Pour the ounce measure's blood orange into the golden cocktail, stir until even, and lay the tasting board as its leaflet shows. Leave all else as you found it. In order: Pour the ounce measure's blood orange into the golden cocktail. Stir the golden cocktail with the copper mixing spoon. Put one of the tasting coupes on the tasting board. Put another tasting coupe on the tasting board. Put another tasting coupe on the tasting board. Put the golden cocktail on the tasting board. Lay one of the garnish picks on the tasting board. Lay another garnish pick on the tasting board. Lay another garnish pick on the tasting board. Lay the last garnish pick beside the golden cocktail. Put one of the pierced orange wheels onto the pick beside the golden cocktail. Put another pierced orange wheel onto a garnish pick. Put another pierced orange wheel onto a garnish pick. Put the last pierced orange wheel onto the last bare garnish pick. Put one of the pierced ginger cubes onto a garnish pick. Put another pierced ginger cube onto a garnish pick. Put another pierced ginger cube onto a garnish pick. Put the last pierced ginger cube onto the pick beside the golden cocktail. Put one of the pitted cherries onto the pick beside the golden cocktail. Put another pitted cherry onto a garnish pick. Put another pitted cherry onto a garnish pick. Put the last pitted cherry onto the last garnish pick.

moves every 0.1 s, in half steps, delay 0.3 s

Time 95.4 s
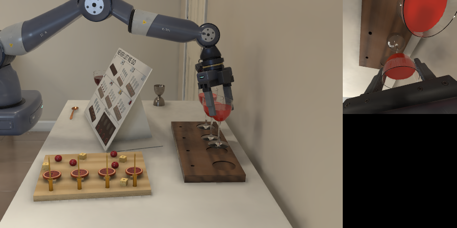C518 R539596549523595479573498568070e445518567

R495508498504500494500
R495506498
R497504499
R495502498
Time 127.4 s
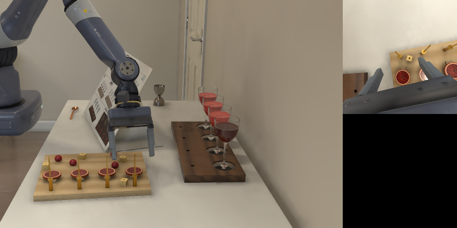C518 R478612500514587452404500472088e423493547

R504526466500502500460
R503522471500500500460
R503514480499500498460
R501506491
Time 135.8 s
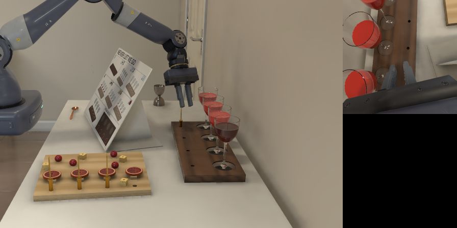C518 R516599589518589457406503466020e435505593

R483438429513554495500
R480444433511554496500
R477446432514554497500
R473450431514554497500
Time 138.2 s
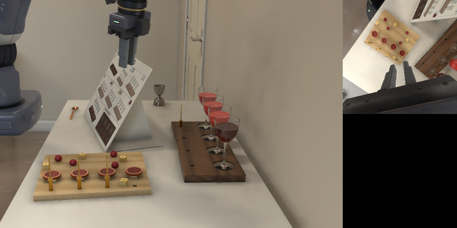C518 R470552501490598517556492582020e408484540

R444518445509556501500
R443524449507554502500
R442530452510554503500
R444536456510556503500
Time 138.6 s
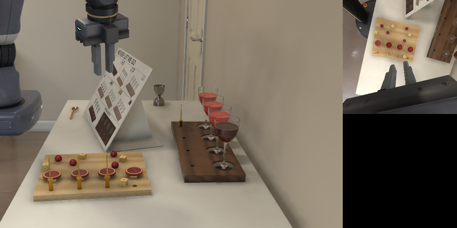C518 R458555489498597526585488552020e401483533

R443544458510556503500
R444550466512556502500
R448556473512554502500
R451562481512554502500
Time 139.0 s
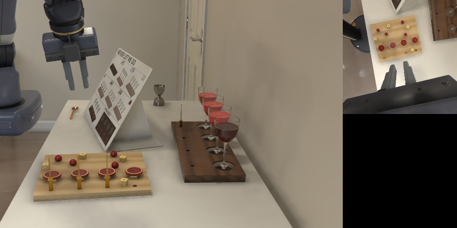C518 R445563479508595531599487511020e394484527

R453566484512554502500
R458568491512554502500
R462570496513554501500
R465574503513554501500
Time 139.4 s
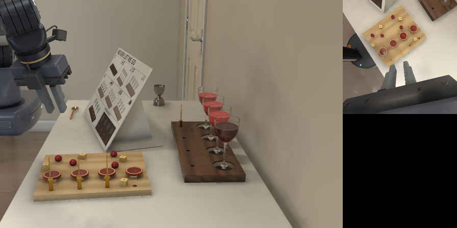C518 R435576474521592534595489470020e388485521

R466578507513550501500
R468580513512544502500
R472576516509536501500
R479566517506524500500
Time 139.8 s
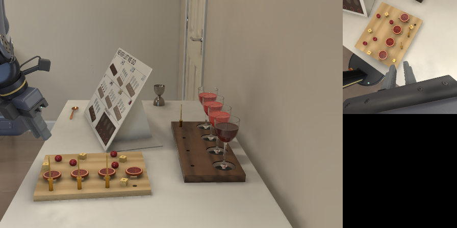C518 R427593474533588532576495435020e384488516

R481558518504516500500
R486544514
R489532511500504500500
R496516506
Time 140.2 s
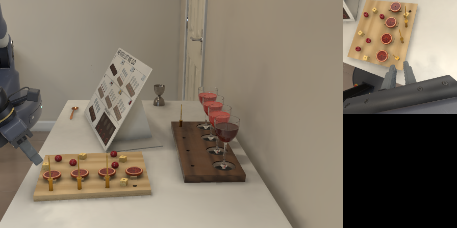C518 R422608478540587530561500420020e382492511

hold
hold
hold
hold
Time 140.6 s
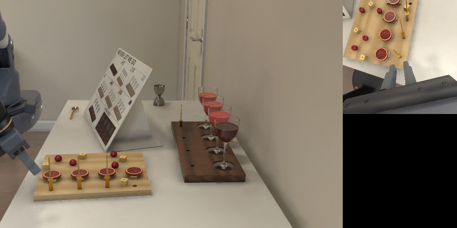C518 R421612479540587530559500419020e382493509

R501500502
R501500504
hold
hold
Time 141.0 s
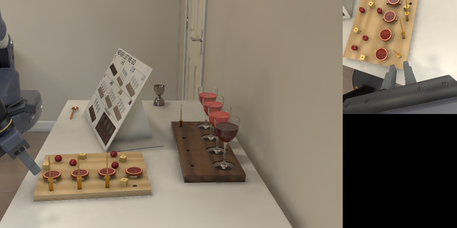C518 R421612479540587529559500419020e382493509

hold
R507506508
R517514515
R525522520
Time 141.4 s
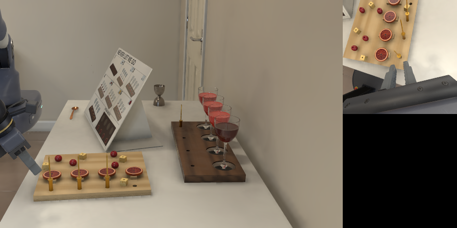C518 R421612479540587530559500419020e382493509

R530524522
R527520519
R516514513
R507506508
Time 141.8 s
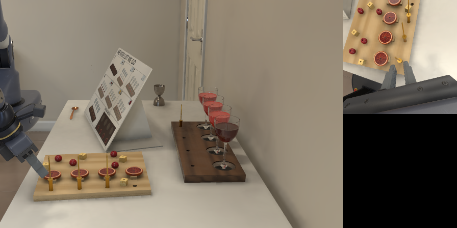C518 R426617483540587530559500420020e386495509

hold
hold
hold
R500500500500500500480
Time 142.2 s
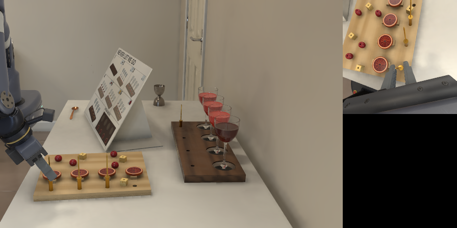C518 R429619485540587530559500419020e388496508

hold
hold
hold
hold
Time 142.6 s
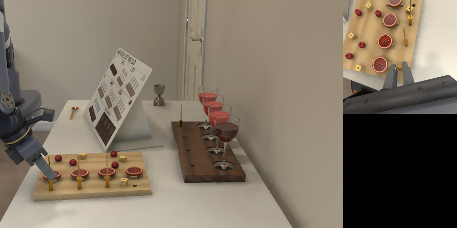C518 R429619484540587530559500419006e388496508

R500496500
R504488499
R510476494
R522454485
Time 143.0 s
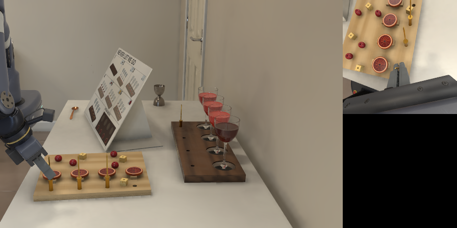C518 R429619484540587530559500419002e388496508

R533436480
R548418485500496500500
R562408495500494500500
R575410509500492500500
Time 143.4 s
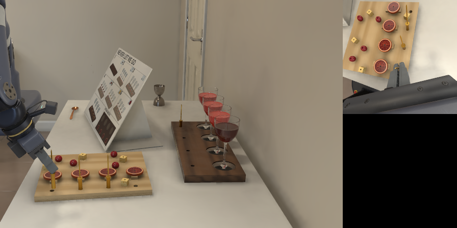C518 R433610481540587529559500419002e388493512

R581420524501490497500
R587434541501488497500
R591448556500488500500
R592464569500488500500
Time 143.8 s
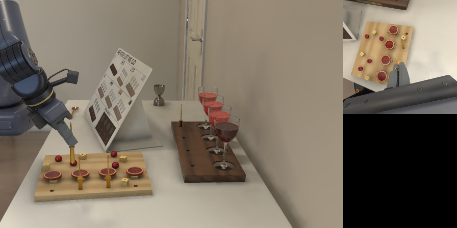C518 R448591482538587532564500423002e392487520

R589476577501488497500
R584486583501488497500
R582494588500486500500
R577504590500486500500
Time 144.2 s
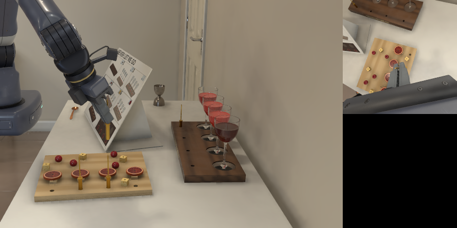C518 R468583496535587535571500429002e401486528

R574510593501488497500
R571514597501488497500
R564520597500488500500
R561524599500488500500
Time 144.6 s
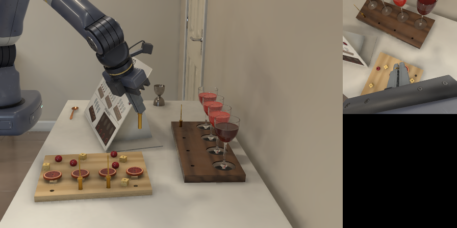C518 R486583515531587539577500437002e410488536

R559528599500488500500
R555532601502488499500
R549536601501488497500
R543542603499488498500
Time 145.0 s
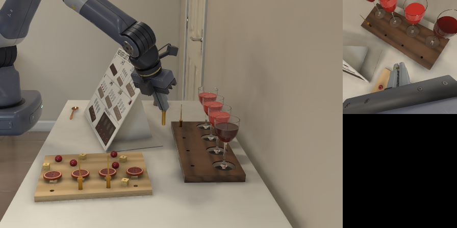C518 R500589536527587541583500444002e420492543

R537544604500488500500
R525550602502488499500
R514550595501490497500
R499548580500492500500
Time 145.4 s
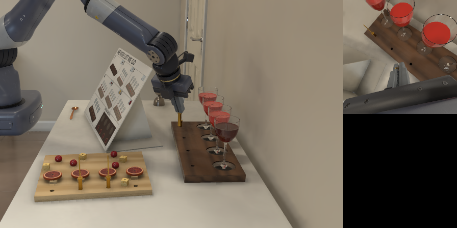C518 R510598558523587544588500452002e430499552

R488540563500496500500
R483530539
R485518521
R490506508
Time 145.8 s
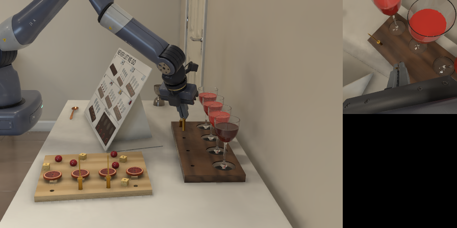C518 R512609576521587545591500458002e436504560

hold
hold
hold
hold
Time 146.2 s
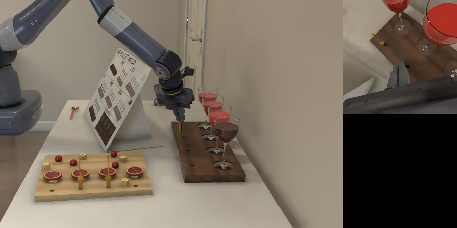C518 R510611579521587545591500458002e436504561

hold
R497498497
hold
hold
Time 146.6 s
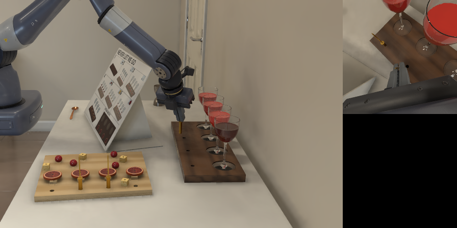C518 R510611579521587545591500458002e436504561

hold
R509502496
R518504491
R516506492
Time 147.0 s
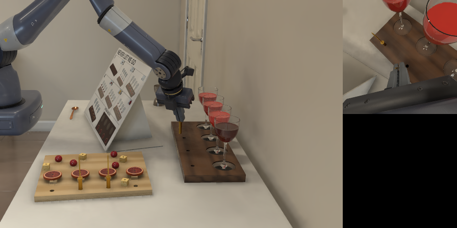C518 R510611579521587545591500458002e436503561

R509504494
R504504499
R500508500
R498512501
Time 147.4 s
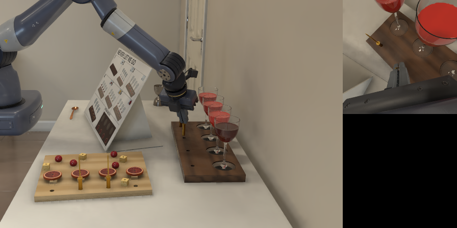C518 R513613577521587545591500458002e438507560

R497514499
hold
hold
hold
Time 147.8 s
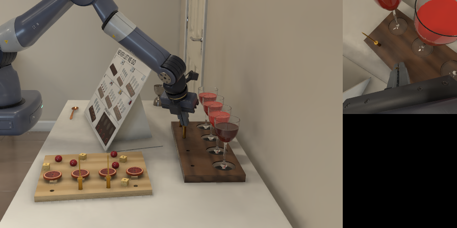C518 R513615577521587545591500458002e439508560

R497506499
R497514499
R498518501
R498516501
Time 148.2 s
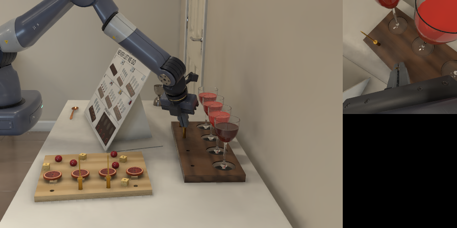C518 R513616577521587545591500458002e439509560

hold
R497502499
hold
hold
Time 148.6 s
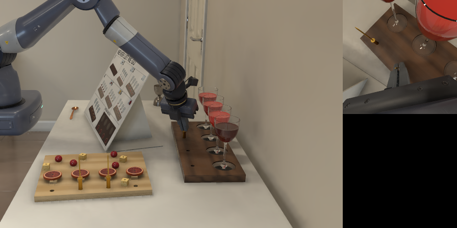C518 R513619578521587545591500458002e440510560

R498498501
hold
hold
hold
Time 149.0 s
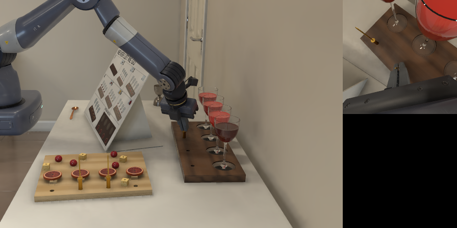C518 R513619578521587545591500458002e440510560

R497500499500500500518
R499500496
R502490493
R504474488
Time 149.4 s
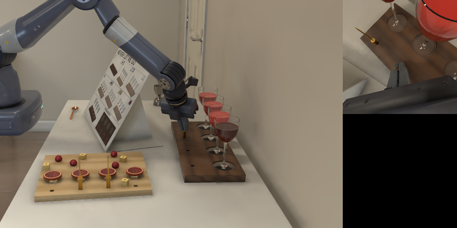C518 R513619578521587545591500458004e440510560

R494454468
R480438445500504500500
R465428428500508500500
R453426420500510500500
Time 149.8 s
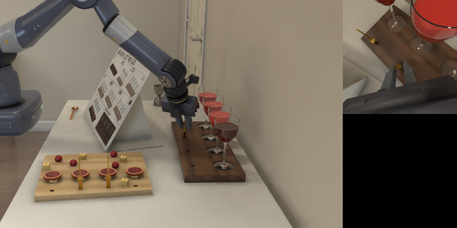C518 R514614574521587545591500458020e438508558

R447430416500512500500
R446434414500514500500
R442438413500516500500
R439440412500518500500
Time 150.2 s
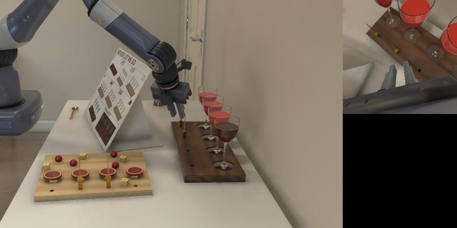C518 R504599557525587543587500451020e427495552

R439444412500518500500
R437448411501516502500
R434450410501516502500
R432454411498516501500
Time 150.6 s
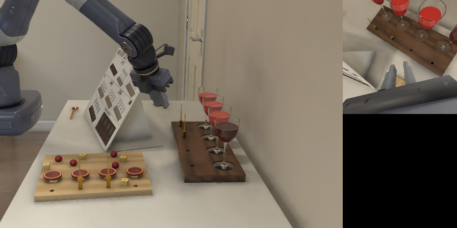C518 R492586539531586540580500440020e413485546

R432460411498518501500
R430466410500518500500
R427472408500516500500
R425480409500516500500
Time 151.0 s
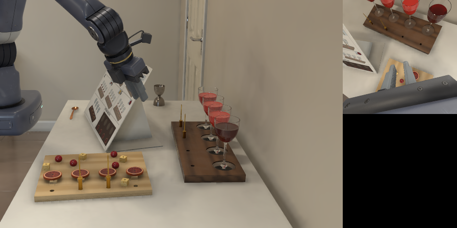C518 R477576519535587536572500430020e401479542

R423492410501516502500
R421508409499518503500
R421528415498518501500
R424550429500516500500
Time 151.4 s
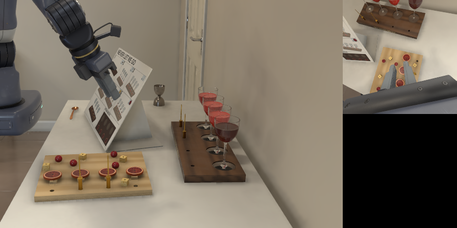C518 R461572500540586532562500422020e392478537

R435576444500516500500
R448594460498518501500
R460606481499518503500
R473606498499514503500
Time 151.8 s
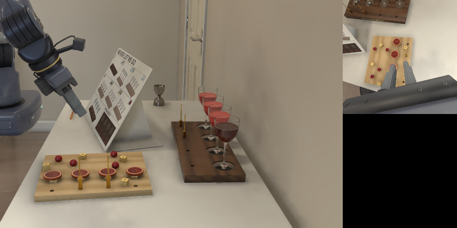C518 R445582484543586526552500414020e387481527

R485590506498510501500
R490572508
R495550509500504500500
R497534508
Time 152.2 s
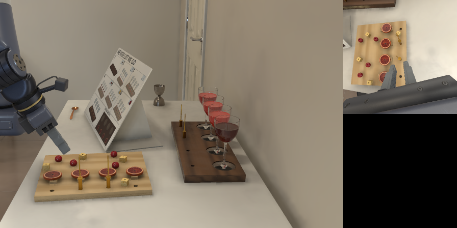C518 R438604482545587521542500409020e389488517

R498516505
hold
hold
hold
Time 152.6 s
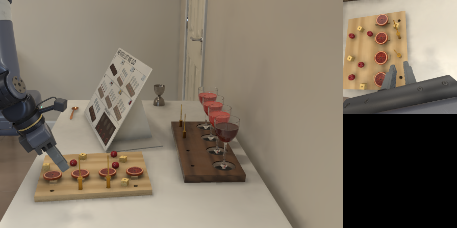C518 R438612483546586521541500409020e390492514

hold
R501500502
R501500504
hold
